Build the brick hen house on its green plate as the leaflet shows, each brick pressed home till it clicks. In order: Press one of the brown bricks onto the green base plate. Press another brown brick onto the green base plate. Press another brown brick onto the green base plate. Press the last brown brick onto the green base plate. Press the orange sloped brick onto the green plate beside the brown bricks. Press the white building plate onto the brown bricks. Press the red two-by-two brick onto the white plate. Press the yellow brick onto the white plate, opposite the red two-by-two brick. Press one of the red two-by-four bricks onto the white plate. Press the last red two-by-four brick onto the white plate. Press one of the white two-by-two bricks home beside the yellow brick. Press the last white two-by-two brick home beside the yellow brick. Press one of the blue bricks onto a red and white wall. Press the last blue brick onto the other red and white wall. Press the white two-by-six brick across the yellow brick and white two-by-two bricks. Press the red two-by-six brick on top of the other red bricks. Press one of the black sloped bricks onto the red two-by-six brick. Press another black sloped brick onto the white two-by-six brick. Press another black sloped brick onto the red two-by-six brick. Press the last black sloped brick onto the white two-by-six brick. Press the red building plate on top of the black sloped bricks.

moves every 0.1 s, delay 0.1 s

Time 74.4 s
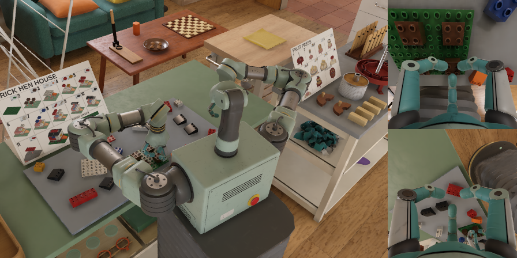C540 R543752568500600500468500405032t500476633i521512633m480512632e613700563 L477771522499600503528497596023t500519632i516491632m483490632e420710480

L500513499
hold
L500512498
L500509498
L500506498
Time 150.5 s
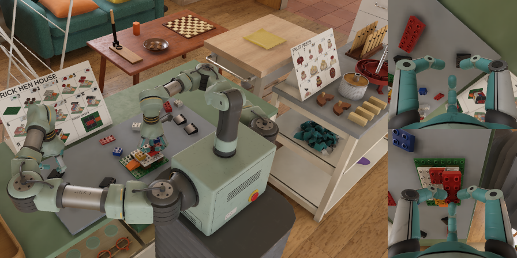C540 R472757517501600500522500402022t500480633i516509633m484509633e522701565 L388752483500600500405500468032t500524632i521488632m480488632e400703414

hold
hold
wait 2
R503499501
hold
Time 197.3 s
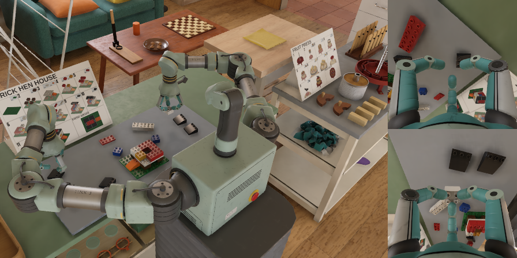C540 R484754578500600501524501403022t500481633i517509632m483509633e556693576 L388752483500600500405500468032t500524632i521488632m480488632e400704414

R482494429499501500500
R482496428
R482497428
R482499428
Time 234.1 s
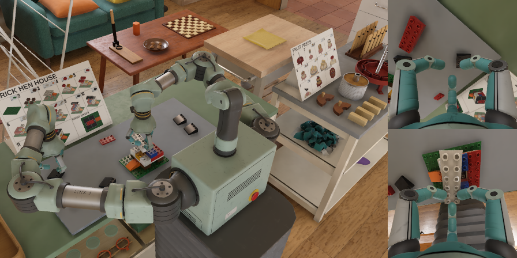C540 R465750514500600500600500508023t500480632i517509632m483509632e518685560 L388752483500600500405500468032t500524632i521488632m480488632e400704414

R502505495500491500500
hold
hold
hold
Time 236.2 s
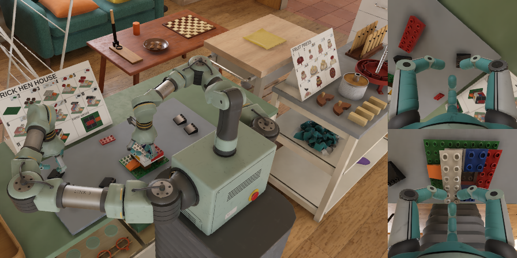C540 R466758511498600501597501524023t500480632i517509632m483509632e516690559 L388752483500600500405500468032t500524632i521488632m480488632e400704414

R501498503501503501500i491495495m509493493
hold
R502499500500501500500
R502500500
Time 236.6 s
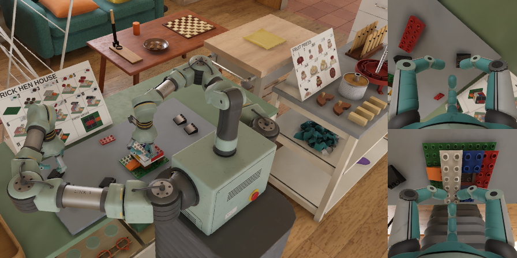C540 R465758512498600502598502521023t500480632i516509632m483509632e516689560 L388752483500600500405500468032t500524632i521488632m480488632e400704414

hold
R501501500
R501501500
hold
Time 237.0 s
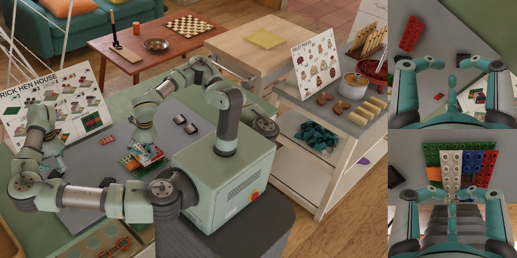C540 R465758512498600502598502521023t500480632i516509632m483509632e516690560 L388752483500600500405500468032t500524632i521488632m480488632e400704414

Ri491495494m510493493
Rt500509495i489494493m511492492
Ri488493492m513491491
Rt500510494i487493491m513491490
hold
Rt500508496i490495494m510493493
Rt500503499i496498498m504497498
R502499500t500499500i501500500m499500500
Rt500498500i502501500m498501500
R502497500
R501495500
R500492501i501501500m499501500
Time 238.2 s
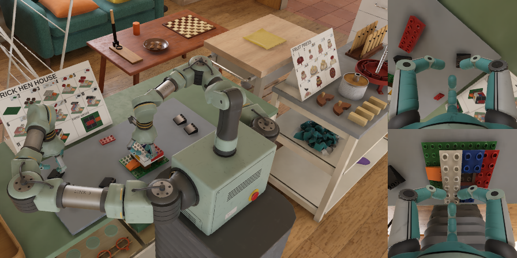C540 R466759512498600502598502521025t500478632i518509632m482509633e516690560 L388752483500600500405500468032t500524632i521488632m480488632e400704414

R494493508i501501500
R487495515
R482498521m500501500
R481499522
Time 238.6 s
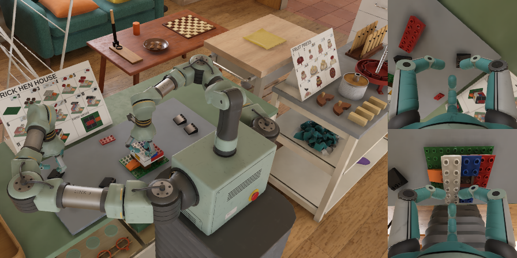C540 R463757514498600502598502521027t500478632i519510632m481510633e516688560 L388752483500600500405500468032t500524632i521488632m480488632e400704414

R487499516
R494498508
hold
hold
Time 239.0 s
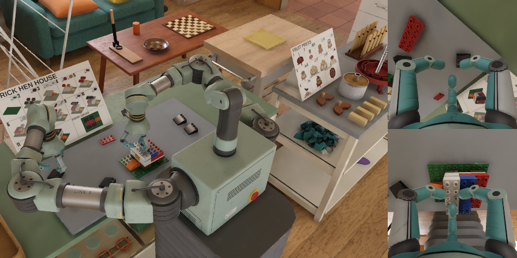C540 R458757520498600502598501521028t500478632i519510632m481511633e516688559 L388752483500600500405500468032t500524632i521488632m480488632e400704414

hold
Rt500504500i496499500m504498500
Rt500505500i496498500m504497500
Ri496498500m504497500
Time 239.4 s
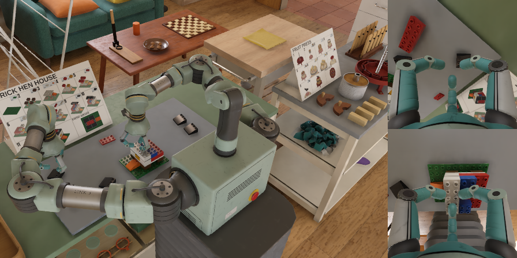C540 R458757520498600502598502521027t500479632i519510632m482511633e516688559 L388752483500600500405500468032t500524632i521488632m480488632e400704414

Rt500504500i496498500m504497500
Ri496498500m505498500
Rt500503500i496498500m505498500
Rt500504500i496498500m505498500
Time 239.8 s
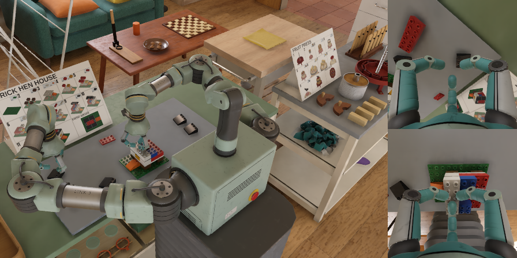C540 R458757520498600502598502521015t500484632i514508632m487507633e516688559 L388752483500600500405500468032t500524632i521488632m480488632e400704414

Ri496497500m504497500
Rt500504500i496497500m504497500
Rt500504500i496497500m505497499
Rt500504501i496498500m504497500
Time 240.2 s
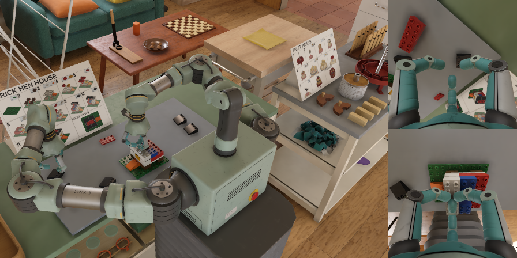C540 R458757520498600502598502521003t500489632i509505633m493504633e516688559 L388752483500600500405500468032t500524632i521488632m480488632e400704414

Rt500504501i495498500m503498500
Rt500505500
Rt500502498i497499497m504498497
R501500500t500503497i495497496m506497496
Rt500503497
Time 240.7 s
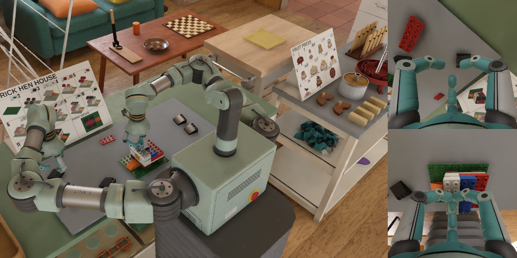C540 R458757520498600502598502521000t500492633i507504634m494503634e516688559 L388752483500600500405500468032t500524632i521488632m480488632e400704414

hold
R502502499
R502506499
R502510499
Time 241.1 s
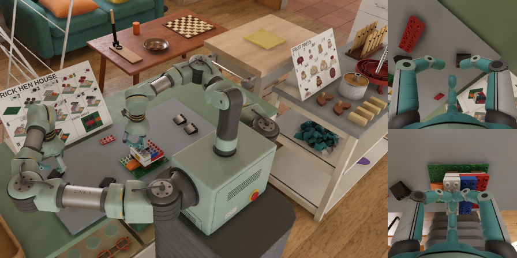C540 R458758520498600502598502521000t500492633i507504633m494503634e516689559 L388752483500600500405500468032t500524632i521488632m480488632e400704414

R501513500
R501516500m504497497
R501519501i496497498
R502519500t500503499m503497498
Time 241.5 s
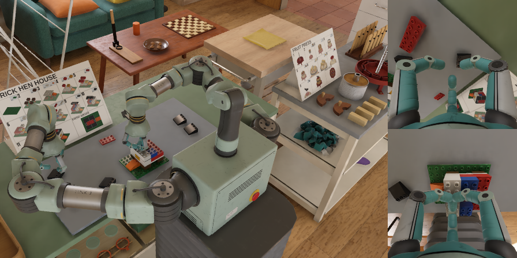C540 R458759520497600502598502521000t500492632i507504632m495503632e516690559 L388752483500600500405500468032t500524632i521488632m480488632e400704414

R502519501
R502518501
R502517501i497497500m502497500
R502513501t500501501
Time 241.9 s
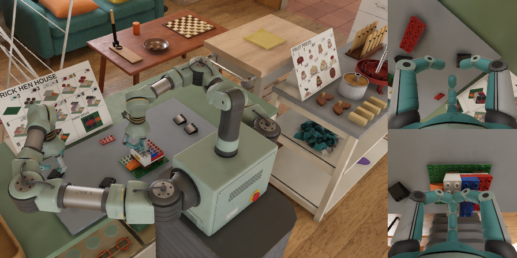C540 R458759520497600502598502521000t500493630i507504631m495504630e516690559 L388752483500600500405500468032t500524632i521488632m480488632e400704415

R502509501
R502505501i498497500
R502500501m501497500
R502495501t500501501
R503491500
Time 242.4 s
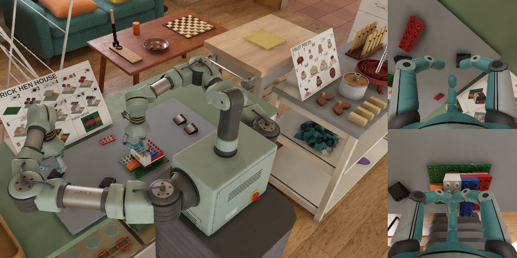C540 R458759520498600502598502521000t500493631i507503632m494504631e516690559 L388753483500600500405500468032t500524632i521488632m480488632e400704415

R507491495t500501500
R512493488i498498498
R516497484
R516499484
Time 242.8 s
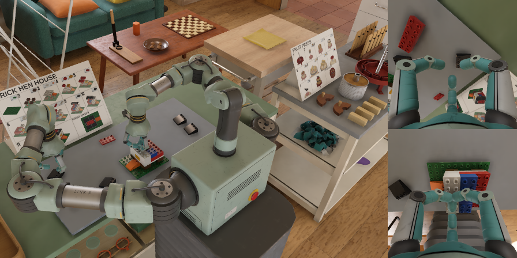C540 R459757518498600502598502521000t500492632i507503633m494503632e516688559 L388752483500600500405500468032t500524632i521488632m480488632e400704414

R512503489
R507506494
R503510498
R501512500
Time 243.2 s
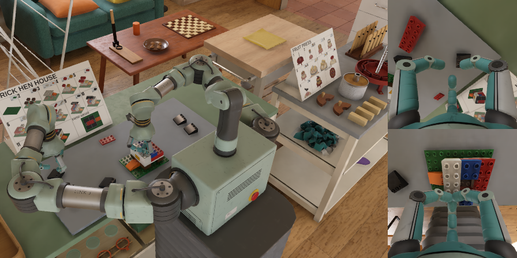C540 R463758514498600502598502521000t500492632i507503633m494503632e516690560 L388752483500600500405500468032t500524632i521488632m480488632e400704414

R501512500
R501515500
R501516500i497497499
R501517501t500500501
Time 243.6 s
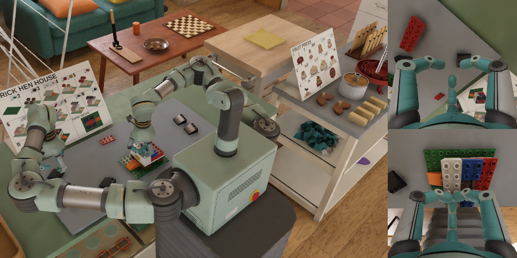C540 R463759514497600502598502521000t500493630i507503631m494503630e516690560 L388752483500600500405500468032t500524632i521488632m480488632e400704414

Ri498498500
R501515501m501498501
R501512501
R502508501
R502504501t500499502
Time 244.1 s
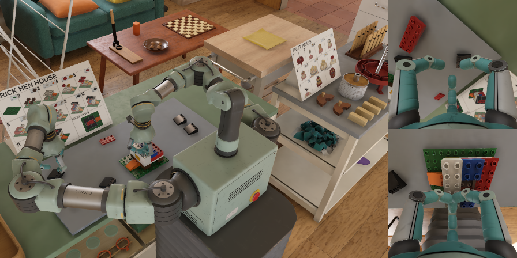C540 R463759514498600502598502521000t500493629i507503630m494504629e516690560 L388752483500600500405500468032t500524632i521488632m480488632e400704415

R502500501
R501495501
R501491501
R496490506
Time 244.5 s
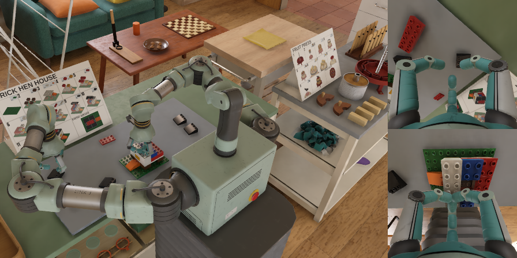C540 R463759514498600502598501521000t500491631i507503632m494503631e516690560 L388753483500600500405500468032t500524632i521488632m480488632e400704415

R492493511t500501500m501499499
R487497515t500498502i501500501m498501501
R487499516t500500502i499500501m498500501
R491502511t500501501m499500501
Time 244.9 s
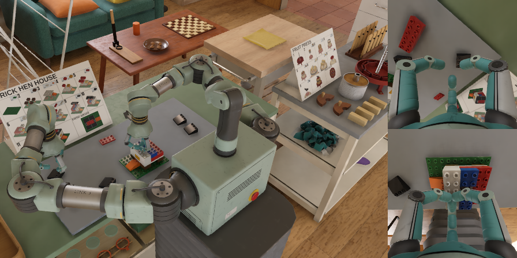C540 R460757518498600502598502521001t500490632i508503633m493503632e516688559 L388752483500600500405500468032t500524632i521488632m480488632e400704414

R496505505t500503500i498499500m501499500
Rt500501499i500500499m500500499
Rt500506494i491495491m508496492
R502500500t500503497i495497495m504498496
